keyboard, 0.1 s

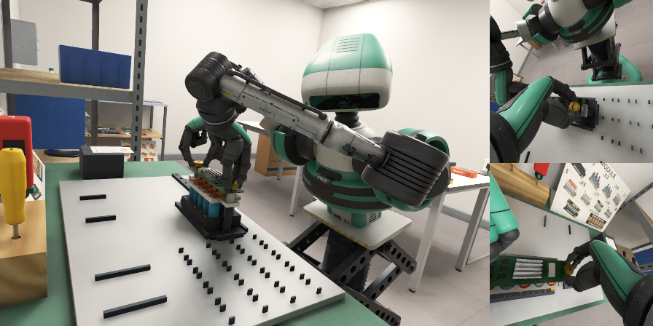R -89 187 732, 0 100 0, -100 0 -9, 17, tips 14 30 124, 24 63 126, 6 62 125, -10 42 56, -22 42 51. L -2 186 592, 0 100 0, -40 0 -92, 18, tips 15 -30 124, 25 -62 126, 6 -63 125, -10 -42 56, -22 -42 51. Base. Camera 313, 3 24 97, 99 -13 0

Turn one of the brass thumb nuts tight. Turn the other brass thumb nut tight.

R> x15 L> x15
